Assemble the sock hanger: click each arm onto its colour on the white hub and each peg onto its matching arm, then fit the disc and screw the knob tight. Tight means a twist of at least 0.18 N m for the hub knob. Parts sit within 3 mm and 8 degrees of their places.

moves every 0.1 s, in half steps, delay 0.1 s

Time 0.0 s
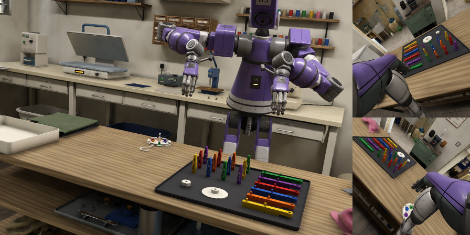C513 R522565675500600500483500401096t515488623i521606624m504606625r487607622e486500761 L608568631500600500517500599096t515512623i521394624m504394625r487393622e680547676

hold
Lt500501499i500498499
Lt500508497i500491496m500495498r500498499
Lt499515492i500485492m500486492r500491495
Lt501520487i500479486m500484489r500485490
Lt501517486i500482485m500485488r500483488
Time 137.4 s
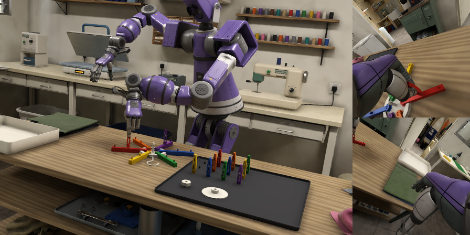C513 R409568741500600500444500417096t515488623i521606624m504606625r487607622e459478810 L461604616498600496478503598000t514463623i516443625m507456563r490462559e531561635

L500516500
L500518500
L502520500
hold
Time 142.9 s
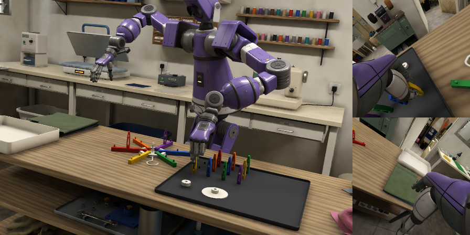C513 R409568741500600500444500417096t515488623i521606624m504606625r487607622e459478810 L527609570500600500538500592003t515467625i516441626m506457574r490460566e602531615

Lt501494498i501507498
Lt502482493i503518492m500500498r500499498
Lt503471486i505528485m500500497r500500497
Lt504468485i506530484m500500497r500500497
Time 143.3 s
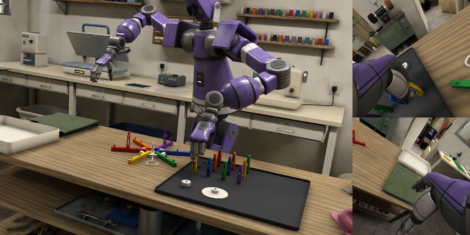C513 R409568741500600500444500417096t515488623i521606624m504606625r487607622e459478810 L527609570500600500538500592000t515465625i516443626m506457574r490460566e602531615

Lt504468485i506530484m500500497r500500497
L500494500m500500497r500500497
L500486500m500500497r500500497
L500476500m500500497r500499497
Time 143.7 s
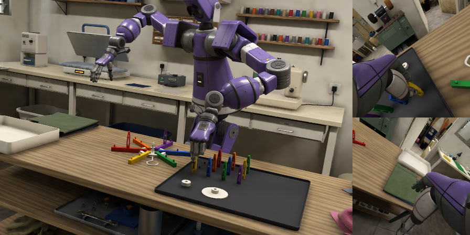C513 R409568741500600500444500417096t515488623i521606624m504606625r487607622e459478810 L527609570500600500538500592000t514464624i516444625m506457570r490460561e602531615

L500472500
L500480500m500500497r500499497
hold
L500500500
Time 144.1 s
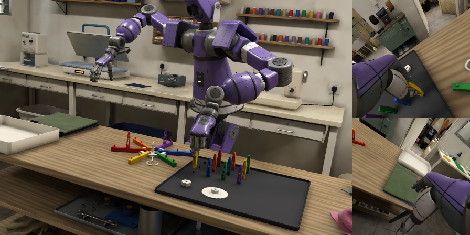C513 R409568741500600500444500417096t515488623i521606624m504606625r487607622e459478810 L527604570500600500538500592000t514464624i516444625m507457566r490459558e603528615

Lt505469485m500499498r500499499
Lr500503502
Lr500503502
Lr500503502
hold
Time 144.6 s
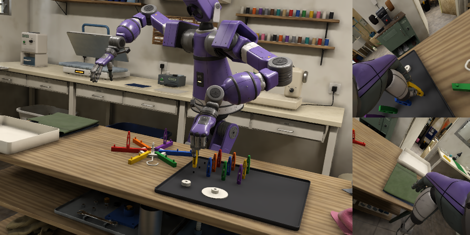C513 R409568741500600500444500417096t515488623i521606624m504606625r487607622e459478810 L527604570500600500538500592000t515464624i516444625m507455564r490462559e603528615

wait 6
L493482503500498500500
L485464507500496500500
L467456517500490500500
L447458525500482500500
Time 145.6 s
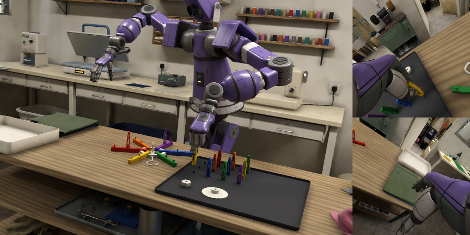C513 R409568741500600500444500417096t515488623i521606624m504606625r487607622e459478810 L525600570500600500537500593000t515464624i516444625m507455564r490462559e603527614

L427470534498478500500
L416482540498474500500e420562490
L411492546498472500500
L411498544496472499500
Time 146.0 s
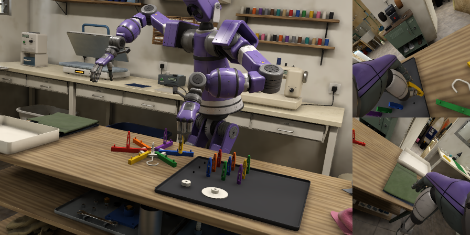C513 R409568741500600500444500417096t515488623i521606624m504606625r487607622e459478810 L511593577499600499521501598000t514464624i516444625m507455564r490462559e591537612

L409502545498472502500
L409502545498472502500
L414500542496474499500
L418502541498476500500e390522524
